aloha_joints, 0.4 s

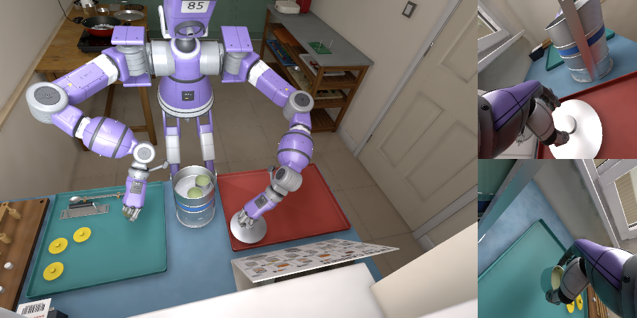R joints 116 48 -122 119 30 -80 87, 483 -237 88, -2 -38 -93, 100 -7 1, 32, tips 15 14 124, 15 78 125, 6 44 63, -10 42 56. L joints 100 44 -93 71 116 -48 -60, 572 174 71, 0 0 -100, -31 95 0, 52, tips 15 -14 124, 24 -81 125, 6 -80 125, -10 -40 67. Torso joints 416. Base. Camera 990 -51 879, -65 22 -73, 22 97 10
[1.741, 0.759, -1.629, 1.245, 2.021, -0.830, -1.048, 0.54, 0.015, -0.014, 0.124, 0.024, -0.081, 0.125, 0.006, -0.080, 0.125, -0.010, -0.040, 0.067, 2.023, 0.831, -2.128, 2.081, 0.531, -1.403, 1.522, 0.33, 0.015, 0.014, 0.124, 0.015, 0.078, 0.125, 0.006, 0.044, 0.063, -0.010, 0.042, 0.056, 0.416, 0.000, 0.000, 0.000]

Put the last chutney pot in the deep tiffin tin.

[1.740, 0.759, -1.629, 1.244, 2.021, -0.829, -1.049, 0.54, 0.015, -0.013, 0.124, 0.024, -0.080, 0.125, 0.006, -0.080, 0.125, -0.010, -0.040, 0.067, 2.090, 0.707, -1.983, 2.290, 0.787, -1.763, 1.720, 0.18, 0.015, 0.023, 0.123, 0.015, 0.069, 0.125, 0.006, 0.045, 0.063, -0.010, 0.042, 0.056, 0.416, 0.000, 0.000, 0.000]
